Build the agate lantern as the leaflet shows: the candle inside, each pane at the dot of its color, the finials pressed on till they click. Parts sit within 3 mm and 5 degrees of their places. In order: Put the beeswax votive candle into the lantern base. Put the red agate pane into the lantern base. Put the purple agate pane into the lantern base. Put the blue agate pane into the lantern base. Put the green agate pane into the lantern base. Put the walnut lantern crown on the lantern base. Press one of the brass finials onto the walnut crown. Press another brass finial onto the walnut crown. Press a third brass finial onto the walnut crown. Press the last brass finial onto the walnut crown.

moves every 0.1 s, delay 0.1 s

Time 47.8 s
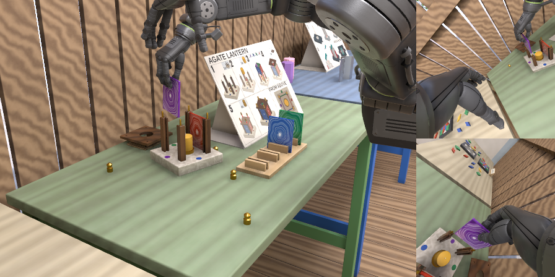C521 R473564524493599508421500439001t513533605i520547605m506546606r492535549l482534544e563516561 L485526442500600500584500446081t513510603i518411604m503410605r489410602l476412586e542504368

R502511501
R502508500
R502506500
R502505500
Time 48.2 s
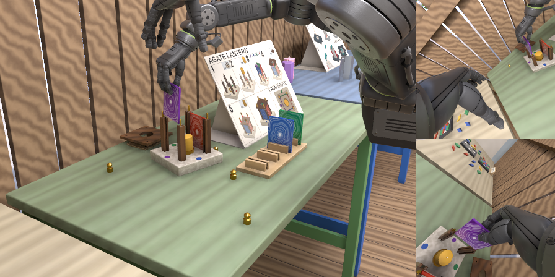C521 R474568524493599508420500439001t513533605i520547605m506546606r492535549l482534544e563518562 L485526442500600500584500446081t513510603i518411604m503410605r489410602l476412586e542504368

R502503499
R503502499499500500500
R502502500497500498500
R500503503495500497500
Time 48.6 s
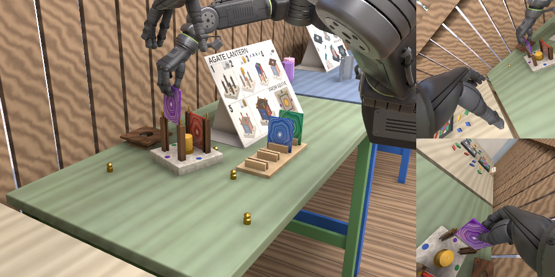C521 R474570524493599508420499439001t513533605i520547605m506546606r492535549l482534544e563519563 L485526442500600500584500446081t513510603i518411604m503410605r489410602l476412586e542504368

R498504505494500496500
R497505506494500496500
R498506505496500497500
R500506503
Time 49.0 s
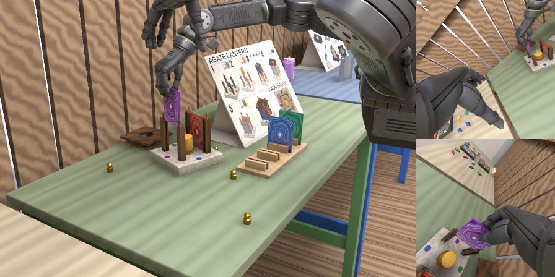C521 R473572525498600501420499439001t513533605i520547605m506546606r492535549l482534544e562523563 L485526442500600500584500446081t513510603i518411604m503410605r489410602l476412586e542504368

hold
hold
hold
hold
R502510501e497502498
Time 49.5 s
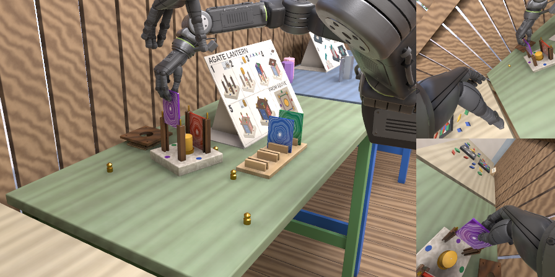C521 R473573525499600500420499439001t513533605i520547605m506546606r492535549l482534544e561525562 L485526442500600500584500446081t513510603i518411604m503410605r489410602l476412586e542504368

R502522500
R502533500
R502537500
R501537501500501501500
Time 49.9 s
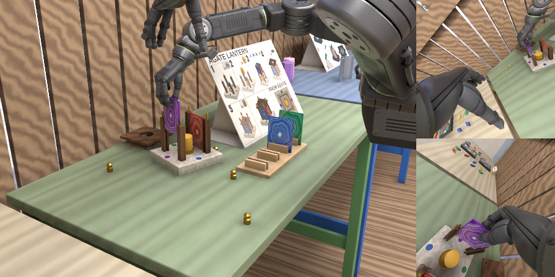C521 R473579525499600500420499439001t513533605i520547605m506546606r492535549l482534544e561527562 L485526442500600500584500446081t513510603i518411604m503410605r489410602l476412586e542504368

R502534501
R502528501
R502520501
R501512501
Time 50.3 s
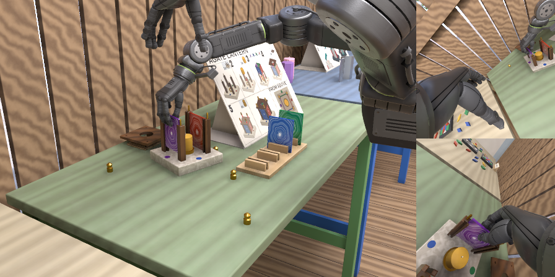C521 R473592525499600500420499440001t513533605i520546605m506546606r492535549l482534544e560533563 L485526442500600500584500446081t513510603i518411604m503410605r489410602l476412586e542504368

hold
hold
hold
hold
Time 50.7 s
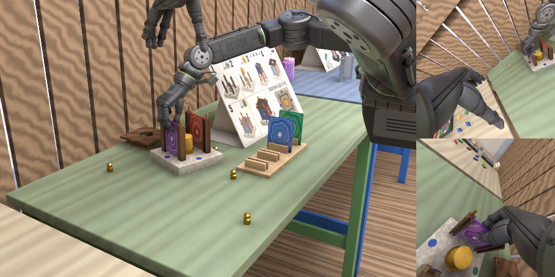C521 R473595525498600500420499440001t513533605i520546605m506546606r492535549l482534544e560535563 L486526442500600500584500446081t513510603i518411604m503410605r489410602l476412586e542504368

R501499501
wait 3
Rt500506498i499498499m500497498
R501500501t500501500i500499500m500499500
Rt500499500i500501500m500501500
Rt500498500i500501500m500502500
R502500500t500498500i500502500m500502500
Rt500498500i500503500m500503500
Rt500493500i500507500m500506500r500500502l500500501
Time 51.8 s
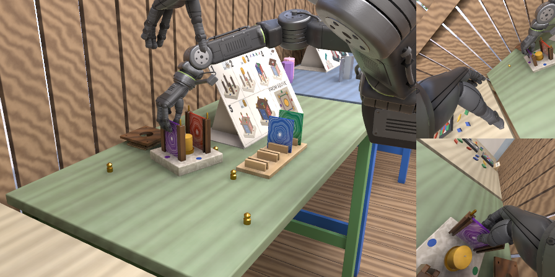C521 R472595525498600500420499440006t513530606i520548606m506549606r492535549l482534544e560535563 L485526442500600500584500446081t513510603i518411604m503410605r489410602l476412586e542504368

Rt500492499i500508500m500507499l500499504
Ri500505500r500498503
Rt499497499r500498503
Rr500498503l500499503
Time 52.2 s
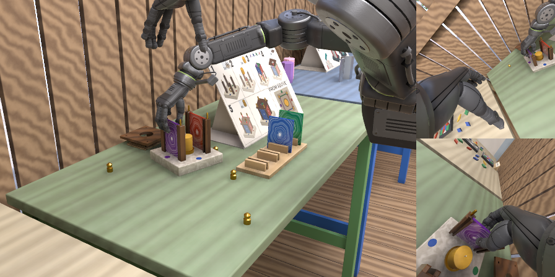C521 R473595525498600500420499440020t513523605i520556605m506555605r492534551l482533547e560535563 L485526442500600500584500446081t513510603i518411604m503410605r489410602l476412586e542504368

Rr500500502l500500504
Rl500500504
Rr500501501l500500503
hold
R501498501r500500501
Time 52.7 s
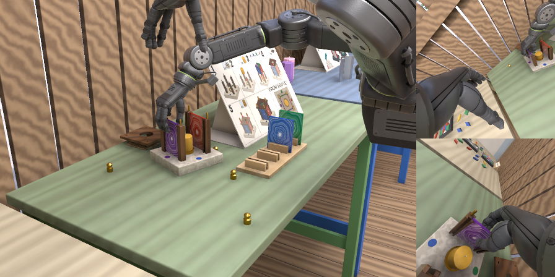C521 R473595525498600500420499440021t512523604i520556605m506556605r492533555l482533552e560535563 L485526442500600500584500446081t513510603i518411604m503410605r489410602l476412586e542504368

R502492501l500500499
R502479500
R505465502
R512454507l500500499
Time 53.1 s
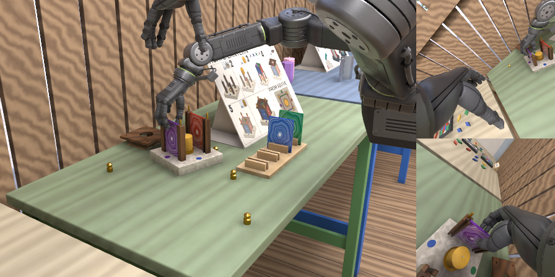C521 R473591525498600500420499440021t512523604i520556605m506556605r492533555l482533551e560534563 L485526442500600500584500446081t513510603i518411604m503410605r489410602l476412586e542504368

R522451514e521470519
R534454522e530470528
R543460529e538473533
R548465532e544479535
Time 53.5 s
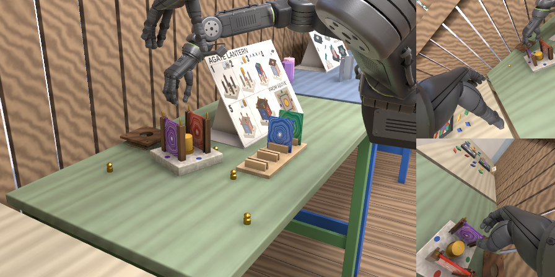C521 R480575531498600500420498440021t512523604i520556605m506556605r492533555l482533550e567524569 L485526442500600500584500446081t513510603i518411604m503410605r489410602l476412586e542504368

R550468534e547483533
R551469534e548487530
R551470534e549490527
R551470534e550493524
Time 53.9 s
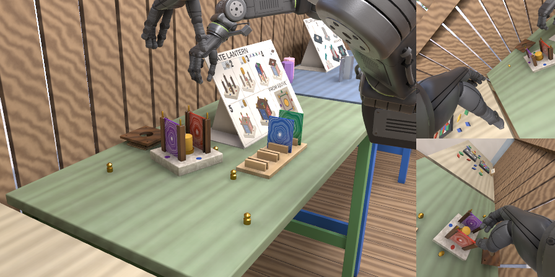C521 R497564542497600500420498440021t512523604i520556605m506556605r492533555l482533550e583517581 L485526442500600500584500446081t513510603i518411604m503410605r489410602l476412586e542504367

R551470534e550495521
R551469534500500498500
R551469534
R551470534
